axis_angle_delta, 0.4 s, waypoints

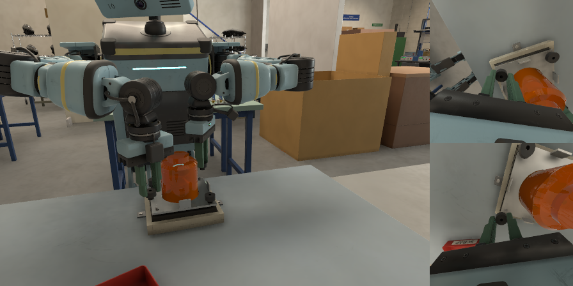R 522 -77 106, 0 0 -100, -46 89 0, 24. L 399 73 107, -1 0 -100, 85 -53 0, 25. Base. Camera 1122 -93 404, -91 26 -31, 27 96 -1

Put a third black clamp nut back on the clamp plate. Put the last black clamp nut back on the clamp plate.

right position: -0.1 1.1 0.5; rotation: -0.01 0.00 1.00 15.4; gripper: 0.0
left position: -0.6 -0.9 0.4; rotation: 0.01 0.01 1.00 10.8; gripper: 0.0
base: 0.0 0.0 0.0
